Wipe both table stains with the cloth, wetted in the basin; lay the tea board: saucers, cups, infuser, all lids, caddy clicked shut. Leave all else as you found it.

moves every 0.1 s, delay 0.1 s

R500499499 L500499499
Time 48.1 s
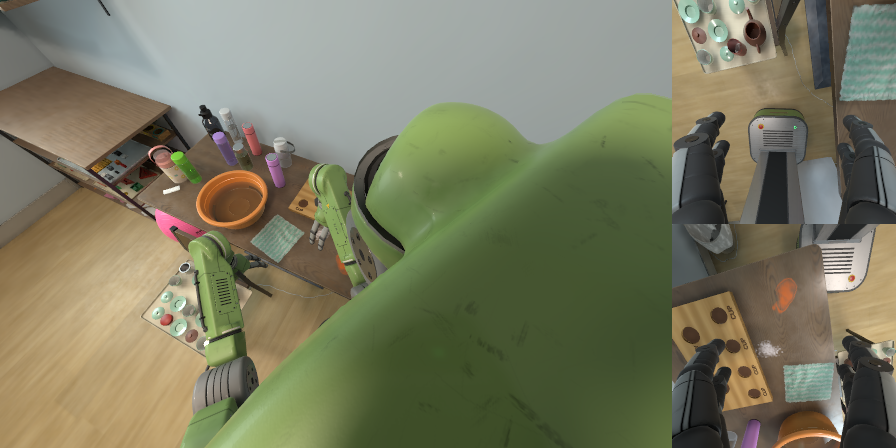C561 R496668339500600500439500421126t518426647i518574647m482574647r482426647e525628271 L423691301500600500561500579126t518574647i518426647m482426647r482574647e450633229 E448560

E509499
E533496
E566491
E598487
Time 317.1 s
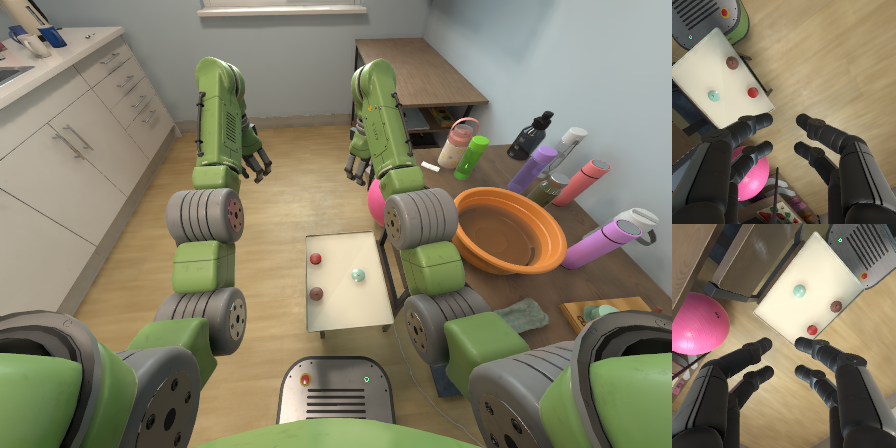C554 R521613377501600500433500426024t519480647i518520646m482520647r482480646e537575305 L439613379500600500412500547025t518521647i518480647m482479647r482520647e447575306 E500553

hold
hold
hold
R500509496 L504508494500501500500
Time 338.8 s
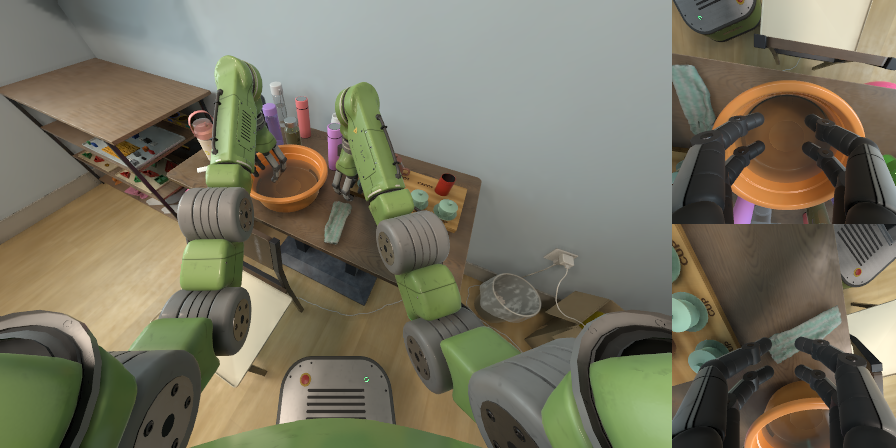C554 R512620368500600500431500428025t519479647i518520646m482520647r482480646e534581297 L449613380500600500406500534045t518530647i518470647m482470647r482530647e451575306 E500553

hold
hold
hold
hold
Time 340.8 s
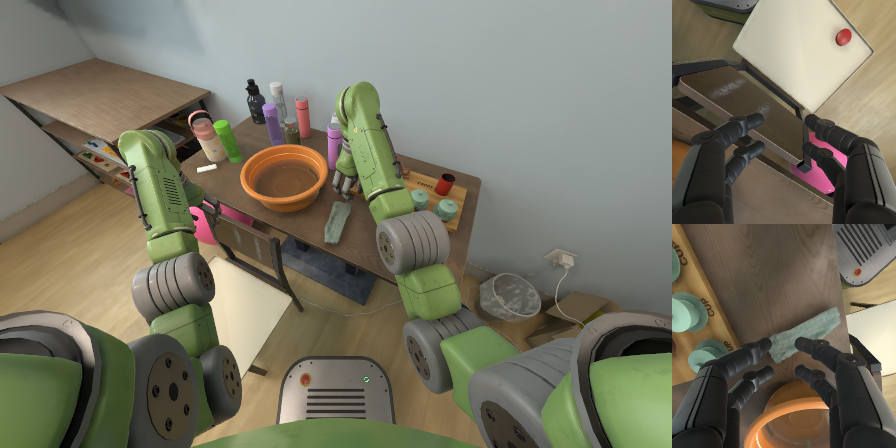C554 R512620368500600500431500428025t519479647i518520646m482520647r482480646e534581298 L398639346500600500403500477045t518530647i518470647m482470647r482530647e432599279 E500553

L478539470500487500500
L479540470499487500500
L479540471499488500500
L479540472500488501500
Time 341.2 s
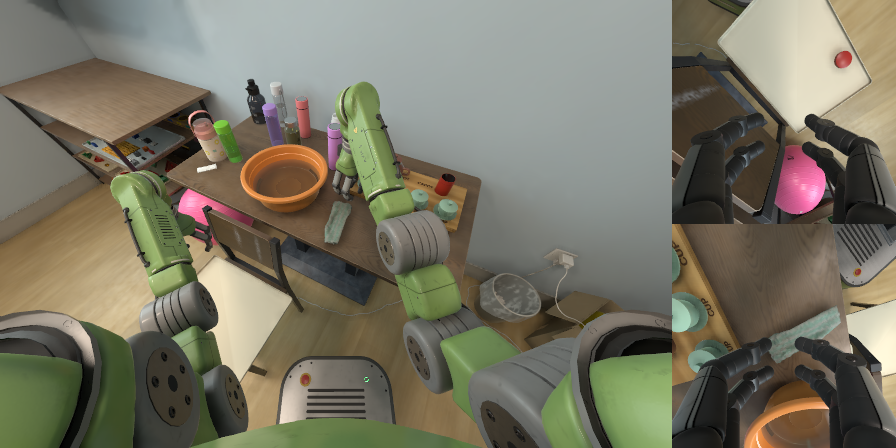C554 R512620368500600500431500428025t519479647i518520646m482520647r482480646e534581298 L388657334501600500409501458045t518530647i518470647m482470647r482530647e431611270 E500553

L479540472500487501500
L479540471500487501500
L479539471500488501500
L479539471500488500500
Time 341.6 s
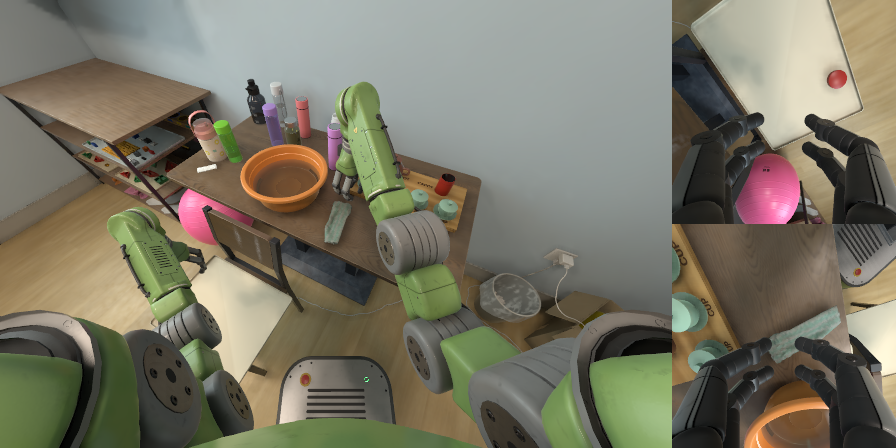C554 R512620368500600500431500428025t519479647i518520646m482520647r482480646e534581298 L380673323500600500418500443045t518530647i518470647m482470647r482530647e430619265 E500553

L478540471500487500500
L478539471500487501500
L479540471500487501500
L479540471500488501500
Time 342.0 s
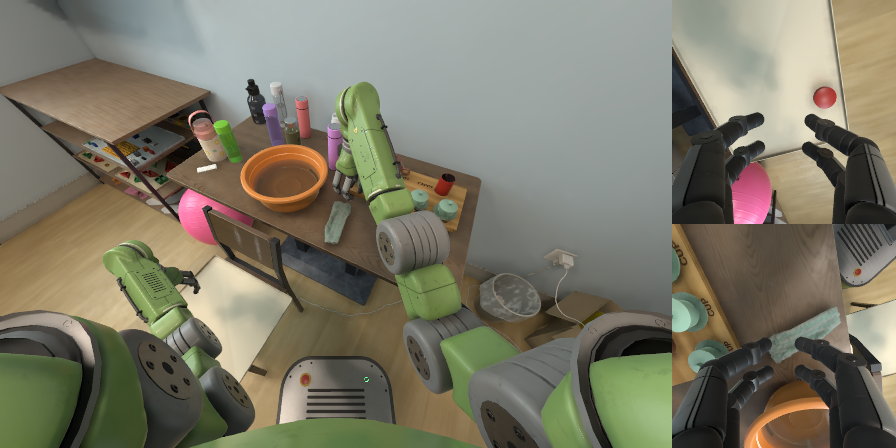C554 R512620368500600500431500428025t519479647i518520646m482520647r482480646e534581298 L369693309501600500432500427045t518530647i518470647m482470647r482530647e428628259 E500553

L479539471500488501500
L479537473500488501500
L481535475500488501500
L486530480500491501500
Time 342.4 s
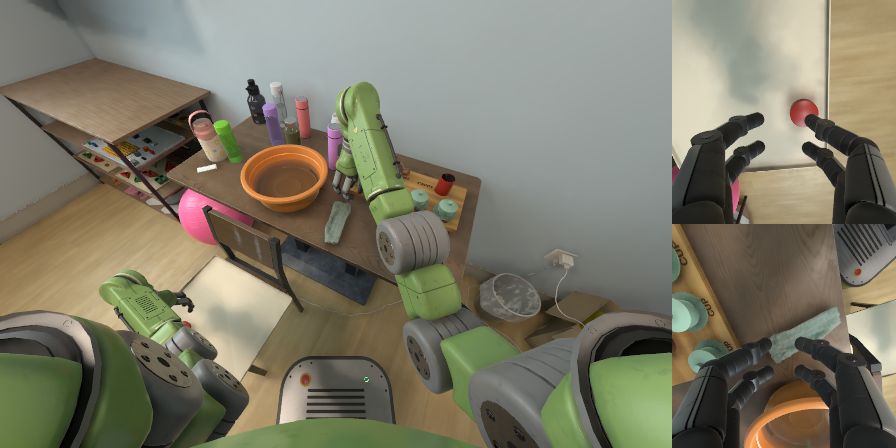C554 R513620368500600500431500428025t519479647i518520646m482520647r482480646e534581298 L360710297501600500447500415045t518530647i518470647m482470647r482530647e423631257 E500553

L490522486500494501500
L495511493500496501500
hold
hold
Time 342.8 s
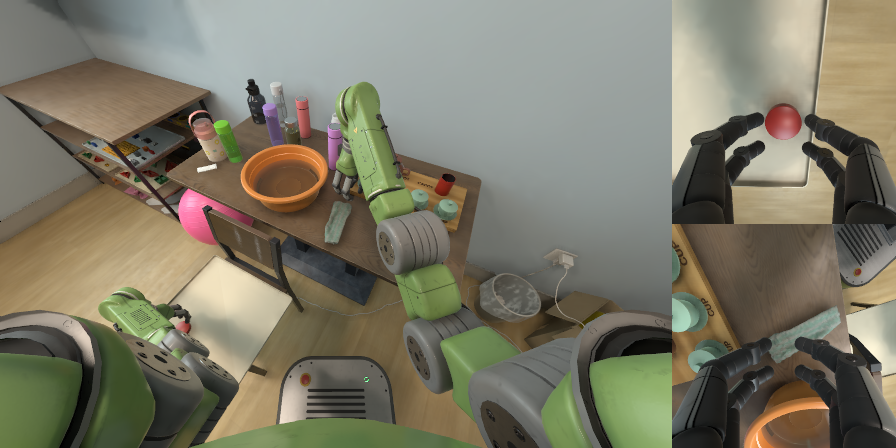C554 R513620368500600500431500428025t519479647i518520646m482520647r482480646e534581298 L356719292501600500454500411045t518530647i518470647m482470647r482530647e420632257 E500553

hold
hold
hold
L500499500
L499499501
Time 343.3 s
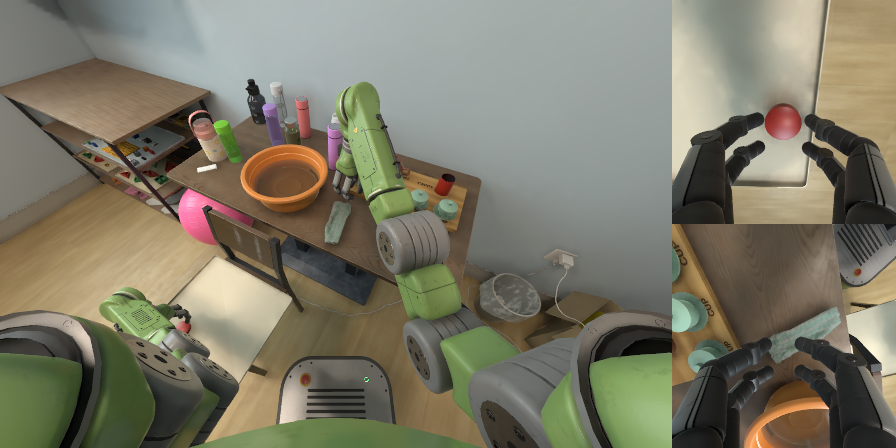C554 R513620368500600500431500428025t519479647i518520646m482520647r482480646e534581298 L356719292500600500454500411045t518530647i518470647m482470647r482530647e421632257 E500553

hold
hold
hold
L502508499501501501500
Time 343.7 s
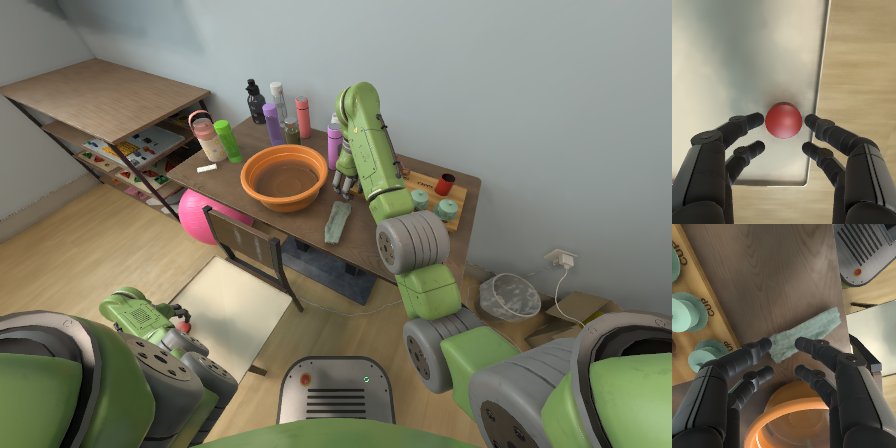C554 R513620368500600500431500428025t519479647i518520646m482520647r482480646e534581298 L356719292500600500454500411045t518530647i518470647m482470647r482530647e420632257 E500553

L502518499
L502521499
L501516499
L501509499
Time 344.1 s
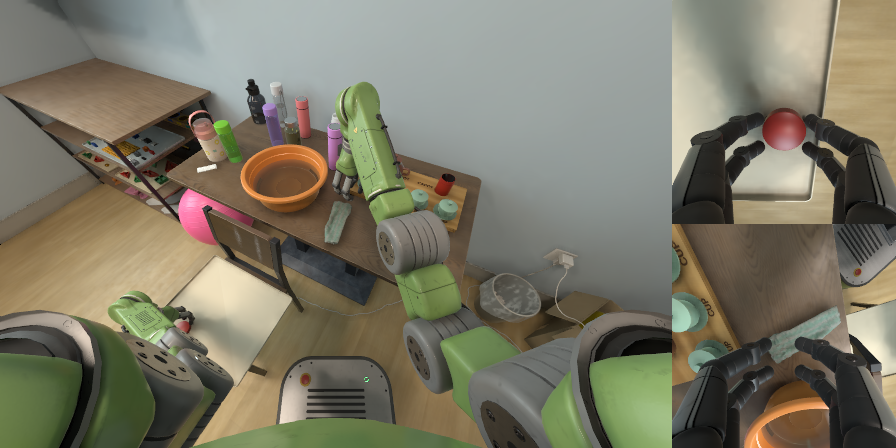C554 R513620368500600500431500428025t519479647i518520646m482520647r482480646e534581298 L356726292500600500453500411045t518530647i518470647m482470647r482530647e419632258 E500553

hold
hold
Lt500497500i500503500m500503500r500497500
Lt500495500i500505500m500505500r500495500
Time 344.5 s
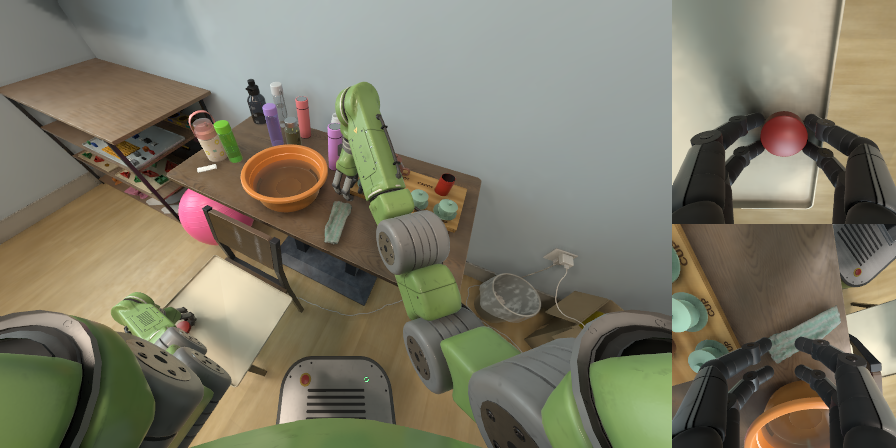C554 R513620368500600500431500428025t519479647i518520646m482520647r482480646e534581298 L356728292500600500453500411044t518530647i518470647m482470647r482530647e418633258 E500553

Lt500495500i500505500m500505500r500495500
Lt500499500i500505500m500501500r500499500
Lt500490497i500514496m500514496r500486496
Lt500480492i500528489m500529489r500471489
Lt500471488i500538482m500539482r500461482
Li500537482
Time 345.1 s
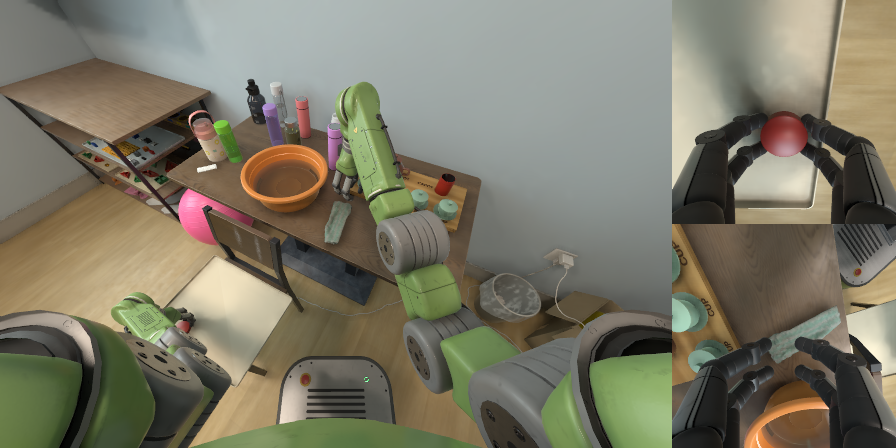C554 R513620368500600500431500428025t519479647i518520646m482520647r482480646e534581298 L356728292500600500453500411034t519525646i518475646m482474646r482525646e418633258 E500553

Lt500474489
hold
Lm500537483
R503499499 L501497500
R511499500500502500500 L501488500
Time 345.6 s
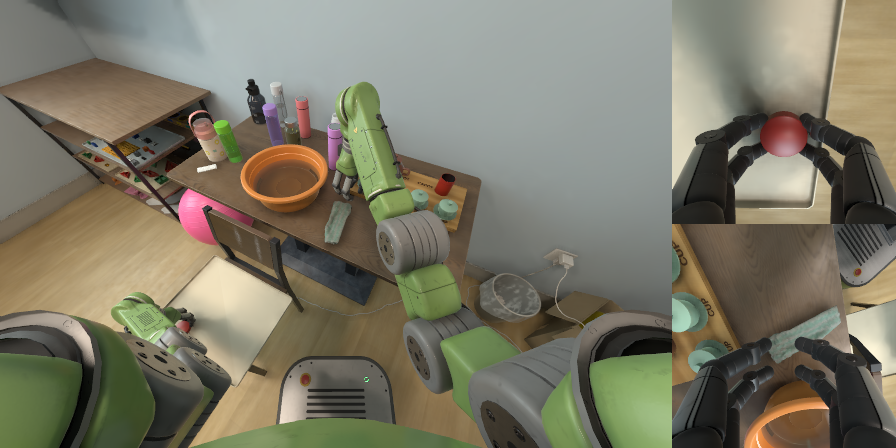C554 R513620368500600500431500428025t519479647i518520646m482520647r482480646e534581298 L356728292500600500453500411033t520524646i518475646m482475646r482525646e418633258 E500553

R521500501500505500500 L502478501500501500500
R533500503500507500500 L508468507500504500500
R543500504500509500500 L514460514500507500500
R547500504500510500500 L518457520500509500500
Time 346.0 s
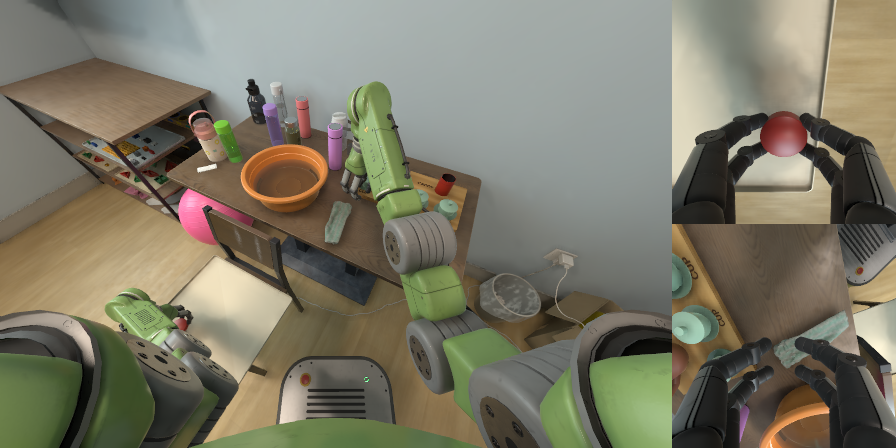C554 R523620370500600500425500434025t519479647i518520646m482520647r482480646e541582298 L359717295499600501450500413033t520524646i518475646m482475646r482525646e424632257 E500553

R545500504500509500500 L521457524500509499500
R536499503500508500500 L522457526500509499500
R526499502500506500500 L522458526500509499500
R514499501 L522458525500509499500
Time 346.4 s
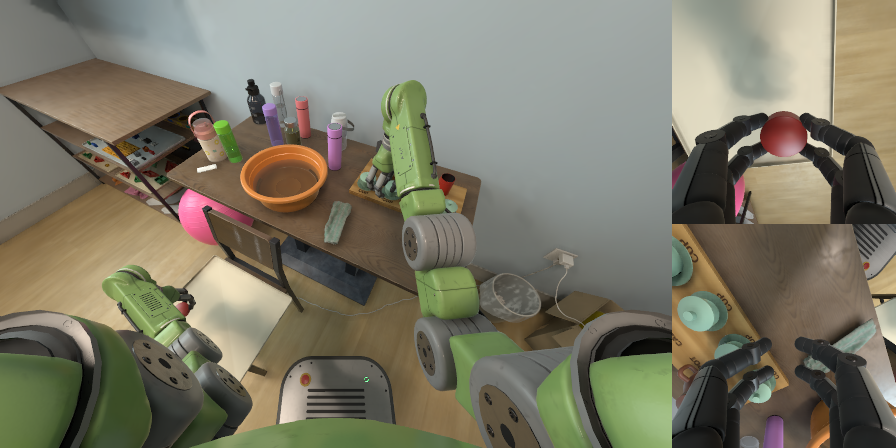C554 R539620372500600500418500443025t519479647i518520646m482520647r482480646e546582299 L366700304499600501440500420033t520524646i518475646m482475646r482525646e428630257 E500553

L522457525500510499500
R501499499 L523457526500510499500
L523457526499509500500
L522457525499509500500
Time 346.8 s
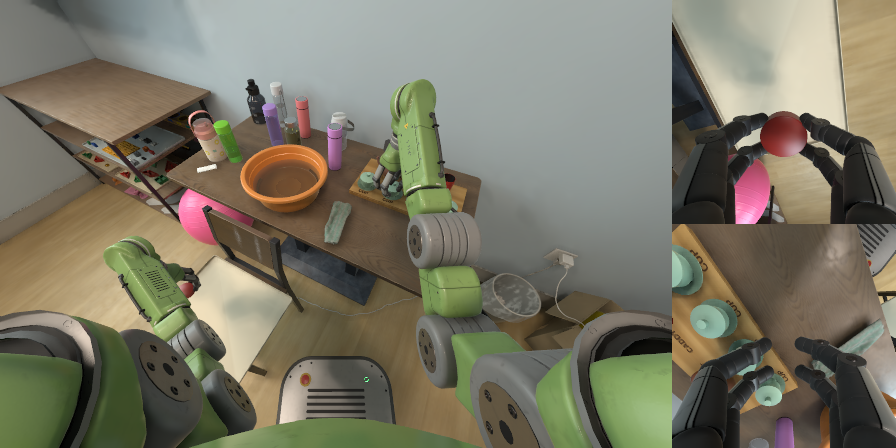C554 R543620372500600500416500445025t519479647i518520646m482520647r482480646e548582299 L376680316499600501428500430033t520524646i518475646m482475646r482525646e431624262 E500553

L522457525500509499500
L522458525500509499500
L522457526500509499500
L523457525500509499500
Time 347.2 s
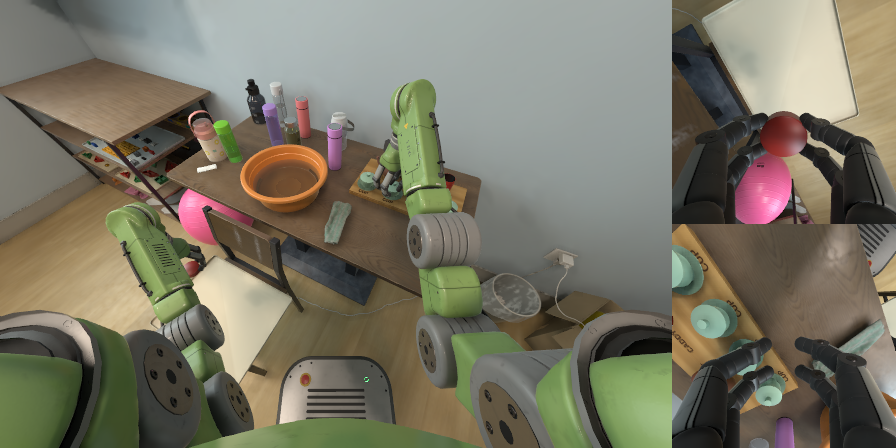C554 R542620372500600500416500445025t519479647i518520646m482520647r482480646e548582299 L386662328499600500420500441033t520524646i518475646m482475646r482525646e431615268 E500553

L523458524500509500500t498475490i501537483m501537483r501463483
L522457525500509500500i501537483m501537483r501463483
L522458525500509499500i501537482m501537482r501463482
L523460528500509499500i501537482m501537482r501464482
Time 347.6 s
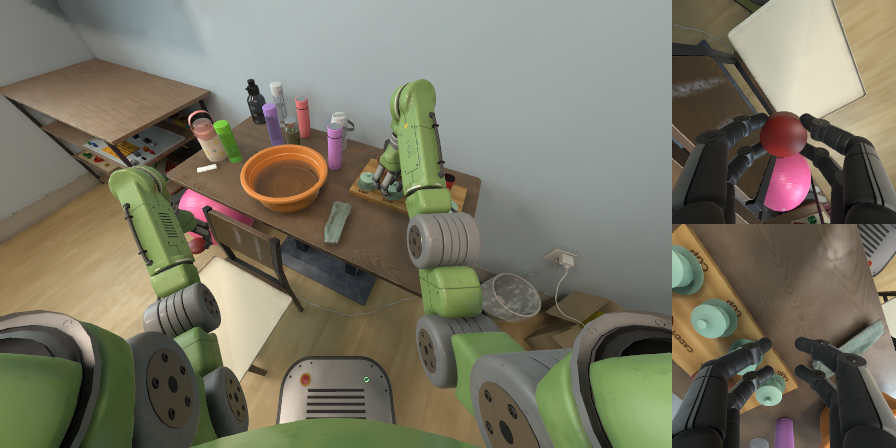C554 R542620372500600500416500445025t519479647i518520646m482520647r482480646e548582299 L395643339500600500412500452033t519524646i518475646m482475646r482525646e432603276 E500553

L524464531500509500500i501537483m501537483r501464483
L524467534501509500500i501537483m501537483r501464483
L525470536501509500500i501537483m501537483r501464483
L525471537500509500500i501537483m501537483r501464483
